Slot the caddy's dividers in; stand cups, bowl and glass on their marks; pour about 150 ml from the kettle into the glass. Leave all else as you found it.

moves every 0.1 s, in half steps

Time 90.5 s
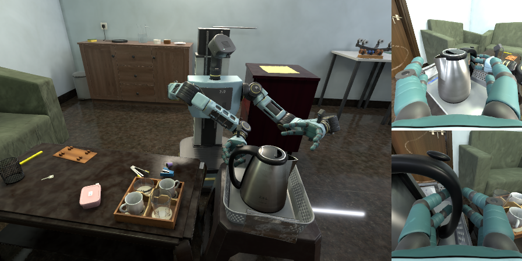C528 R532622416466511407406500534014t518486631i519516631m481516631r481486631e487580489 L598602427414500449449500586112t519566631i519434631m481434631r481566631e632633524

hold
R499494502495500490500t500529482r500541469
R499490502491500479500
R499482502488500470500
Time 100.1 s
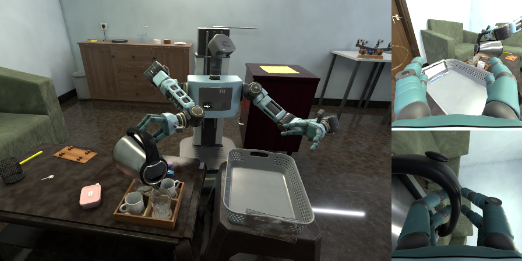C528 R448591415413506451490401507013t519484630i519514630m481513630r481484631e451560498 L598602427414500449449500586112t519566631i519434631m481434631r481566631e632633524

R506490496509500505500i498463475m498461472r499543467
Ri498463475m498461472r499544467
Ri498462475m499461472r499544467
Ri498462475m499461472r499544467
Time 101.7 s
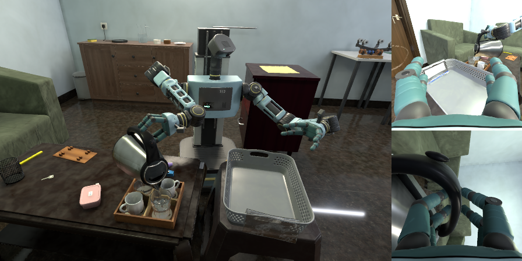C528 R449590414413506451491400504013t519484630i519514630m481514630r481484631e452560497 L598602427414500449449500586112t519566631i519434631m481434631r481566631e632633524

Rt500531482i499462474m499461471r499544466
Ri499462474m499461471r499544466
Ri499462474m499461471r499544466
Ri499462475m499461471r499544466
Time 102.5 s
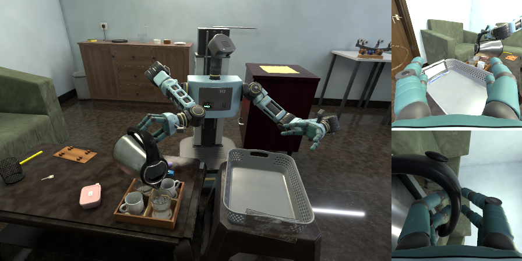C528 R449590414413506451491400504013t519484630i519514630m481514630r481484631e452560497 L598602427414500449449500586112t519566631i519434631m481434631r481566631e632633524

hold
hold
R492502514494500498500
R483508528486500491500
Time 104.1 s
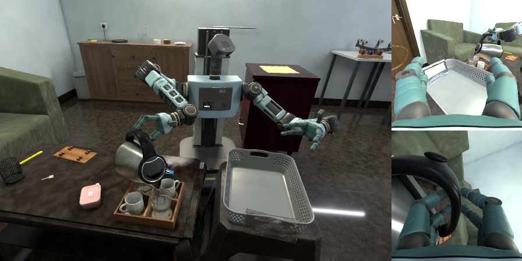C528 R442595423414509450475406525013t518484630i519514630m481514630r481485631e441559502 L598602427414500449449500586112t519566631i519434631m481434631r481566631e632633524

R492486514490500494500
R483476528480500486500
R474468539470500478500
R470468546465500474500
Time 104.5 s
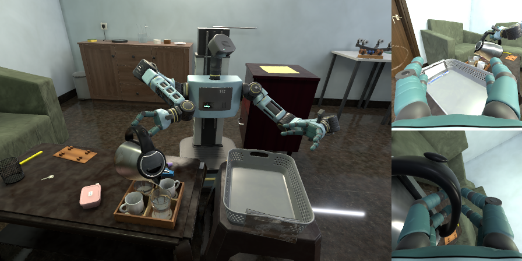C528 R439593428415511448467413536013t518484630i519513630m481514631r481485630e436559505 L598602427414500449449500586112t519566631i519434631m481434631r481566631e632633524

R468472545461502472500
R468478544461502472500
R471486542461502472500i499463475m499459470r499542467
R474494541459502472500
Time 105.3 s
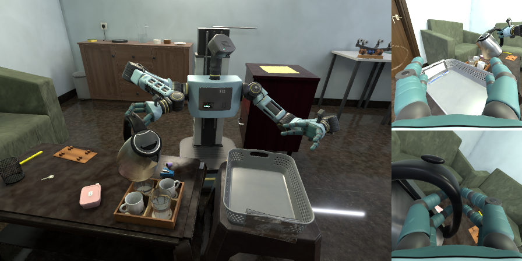C528 R430591440419514444445450567013t518484630i519513630m481516631r481488630e418564518 L598602427414500449449500586112t519566631i519434631m481434631r481566631e632633524

R491488522458500471500i499463475m499457468r499540469e472520523
R504486517458498469500e480516518
R537486504461492468500i499463475m499456468r499538470e501502498
R572486491463486467500i499463475m499456467r499538470e519492479
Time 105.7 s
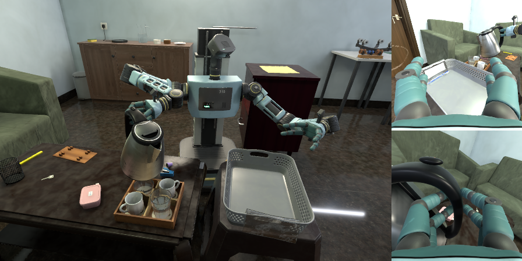C528 R432590441422515439437475574013t517483630i519513630m481518631r481489629e414567521 L598602427414500449449500586112t519566631i519434631m481434631r481566631e632633524

R604486480463480467500i499464475m499455467r499538470e536482462
R623488474465478467500i499464476m499455467r499537471e549480450
R633488472467476468500i499464476m499455467r499537471e557480445
R634488470467474468500i499464476m499455467r499537471e562484444
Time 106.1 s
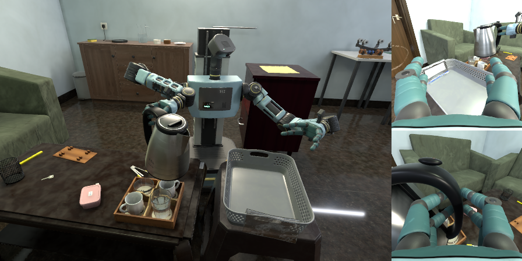C528 R452588437433515427426498567013t517483630i519513630m481518631r481489629e422563513 L598602427414500449449500586112t519566631i519434631m481434631r481566631e632633524

R634488468469474469500i498464476m499455467r499537472e566486446
R634490468471474470500t503532482i498464476m499454467r499536472e571490448
R636492469478476474500i498464476m499454467r499536472
R636494469482476480500i498464476m499454467r498535473
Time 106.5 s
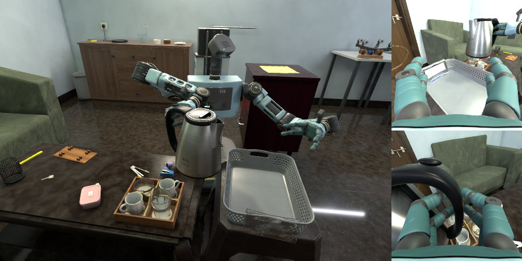C528 R475588431446514417419516556014t517483630i519513630m481519631r481490629e434561505 L598602427414500449449500586112t519566631i519434631m481434631r481566631e632633524

R636496469487478484500i498464476m498454467r498535473
R634498468490480488500i498464476m498454467r498535473
R634498468491482490500i498464476m498454467r498535473
R634498468493482491500i498464476m498454466r498535473
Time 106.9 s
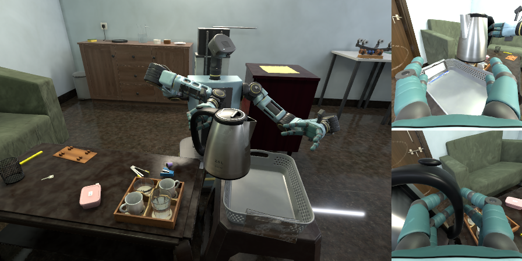C528 R498588425456513411414520546014t517483630i519513630m481519631r481490629e450561497 L598602427414500449449500586112t519566631i519434631m481434631r481566631e632633524

R634498468493480491500i498464476m498454466r498535473
R632500467495480492500i498464476m498454466r498535473
R630506468495480492500i498464476m498454466r498535473
R623518470495482492500i498464476m498454466r498535474
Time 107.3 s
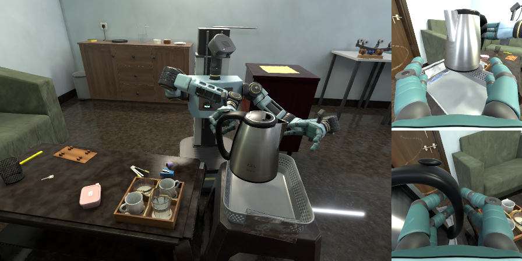C528 R521590419465514407410522537014t517483630i519513630m481519631r481490629e466564493 L598602427414500449449500586112t519566631i519434631m481434631r481566631e632633524

R597544477495486492500i498464476m498453466r498535474
R566568484495490492500i498464476m498453466r498535474
R533588493i498464476m498454466r498535474
R511598498i498464476m498453466r498535474
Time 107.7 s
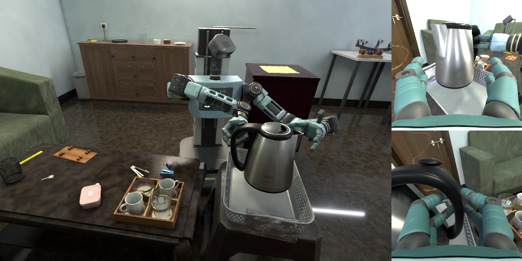C528 R532602417470513405408522532014t517483630i519513630m481519631r481490629e478571490 L598602427414500449449500586112t519566631i519434631m481434631r481566631e632633524

R502600501i498464476m498453466r498535474e516548485
R499598502i498464476m498453466r498535474e516548487
R499578502498498499500i498464476m498453465r498535474e516538491
R499554504500500504500i497464475m498453465r498534474
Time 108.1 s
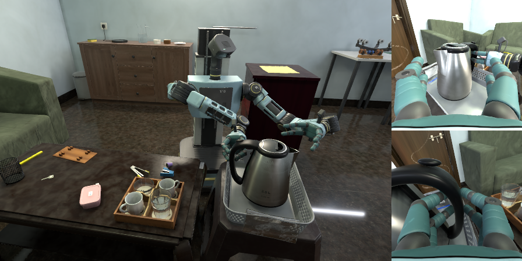C528 R532618416471512405407520531014t517483630i519513630m481519631r481490629e481578488 L598602427414500449449500586112t519566631i519434631m481434631r481566631e632633524

R497530503506500513500i497464476m498453465r498534474
R499514504507500520500i497464476m498453465r497534474
R497508501509500523500i497464476m498453465r497534474
R499508502509500523500i497463475m498454465r497535474
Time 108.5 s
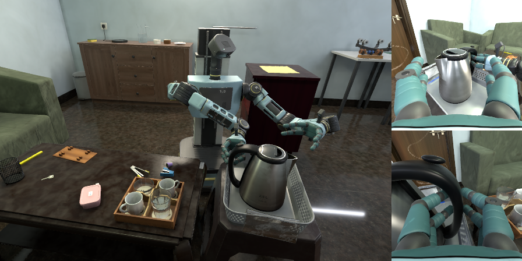C528 R532621416469513406406506532013t518485630i519515631m481517631r481488630e483580488 L598602427414500449449500586112t519566631i519434631m481434631r481566631e632633524

R499506502507500515500i497462474m498454464r497537473
R501504503505500510500i497460473m498455465r497538473
Ri497459472m498455465r497538472
R499500502i497459472m498455465r497539472
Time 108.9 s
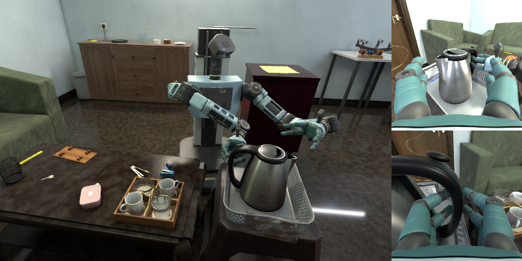C528 R532622417468513406406501533013t519487630i519516631m481517631r481487630e485580488 L598602427414500449449500586112t519566631i519434631m481434631r481566631e632633524

Ri497458472m498455465r498539472
Rt501528484i497458472m498455465r498539472
R499502502t500517492i498474487m498471484r498524487
Rt500502499i500497499m500497499r500502499
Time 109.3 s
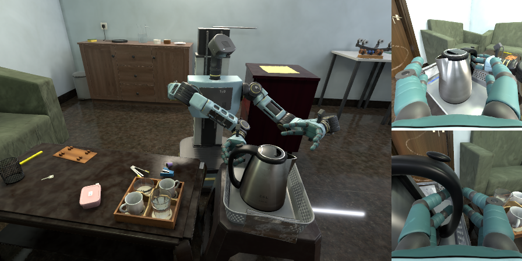C528 R532622417468513406406501533014t519486630i519517631m481517631r481487630e485580488 L598602427414500449449500586112t519566631i519434631m481434631r481566631e632633524

R501500503t500498500i500502500m500502500r500498500
R500500504t500496500i500504500m500504500r500496500
Rt500490500i500508499m500508499r500490500
R500498504t500485500i500514499m500514499r500484500
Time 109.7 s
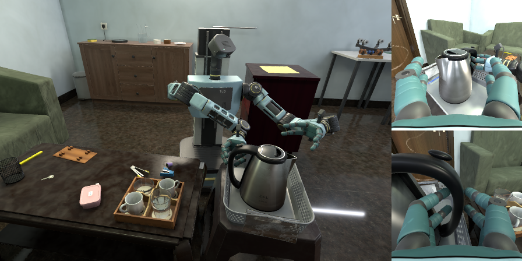C528 R533623417468513406405500532028t519479630i519523631m481523631r481480630e485580488 L598602427414500449449500586112t519566631i519434631m481434631r481566631e632633524

R503496514t500488501i500511500m500510500r500487501
R509492533i500506500
R516484558
R527474581r500498500
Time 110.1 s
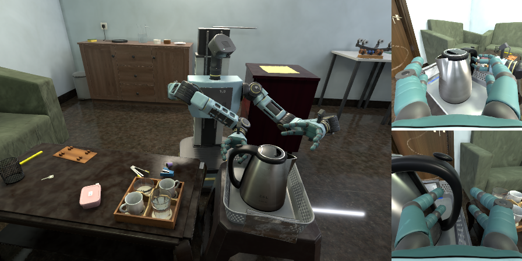C528 R534621423468513406405500532045t519470631i519531631m481531631r481470631e485579489 L598602427414500449449500586112t519566631i519434631m481434631r481566631e632633524

R530468589
R527468581
R520474561
R510484536
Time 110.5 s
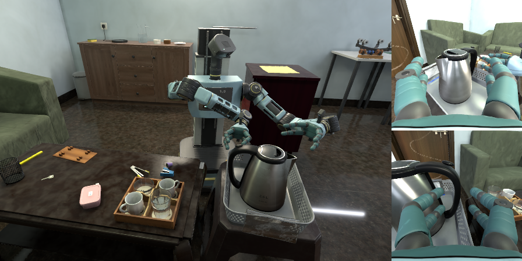C528 R539617435468513406405500532045t519470631i519531631m481531631r481469631e487575491 L598602427414500449449500586112t519566631i519434631m481434631r481566631e632633524

hold
hold
hold
hold
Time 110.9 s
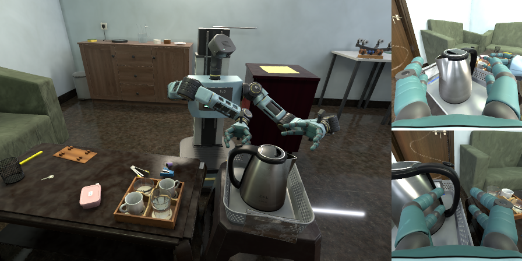C528 R539616436468513406405500532045t519470631i519531631m481531631r481469631e488575491 L598602427414500449449500586112t519566631i519434631m481434631r481566631e632633524

hold
hold
R498500499
hold
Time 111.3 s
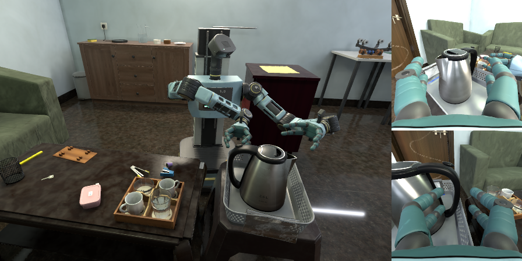C528 R539616436468513406405500532045t519470631i519531631m481531631r481469631e488575491 L598602427414500449449500586112t519566631i519434631m481434631r481566631e632633524

hold
hold
hold
hold
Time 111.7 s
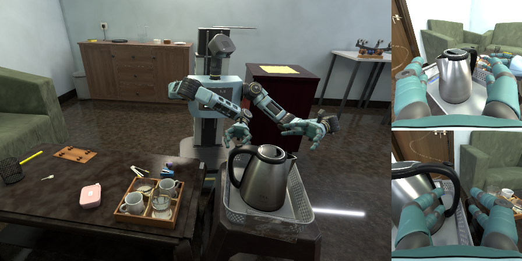C528 R539616436468513406405500532045t519470631i519531631m481531631r481469631e488575491 L598602427414500449449500586112t519566631i519434631m481434631r481566631e632633524

hold
hold
hold
hold
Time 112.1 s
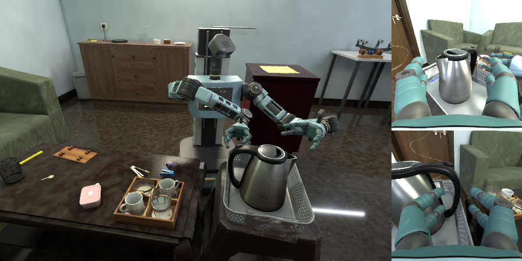C528 R539616436468513406405500532045t519470631i519531631m481531631r481469631e488575491 L598602427414500449449500586112t519566631i519434631m481434631r481566631e632633524

hold
hold
hold
hold
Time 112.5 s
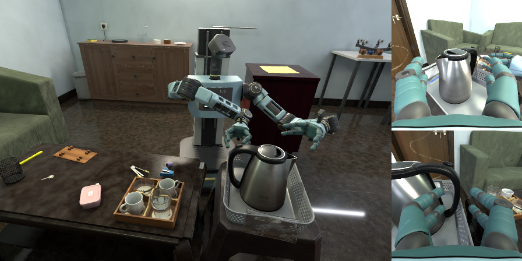C528 R539616436468513406405500532045t519470631i519531631m481531631r481469631e488575491 L598602427414500449449500586112t519566631i519434631m481434631r481566631e632633524

hold
hold
hold
hold
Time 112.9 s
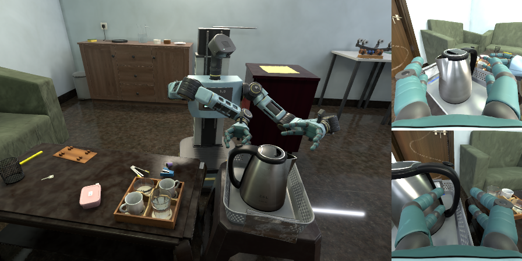C528 R539616436468513406405500532045t519470631i519531631m481531631r481469631e488575491 L598602427414500449449500586112t519566631i519434631m481434631r481566631e632633524

done
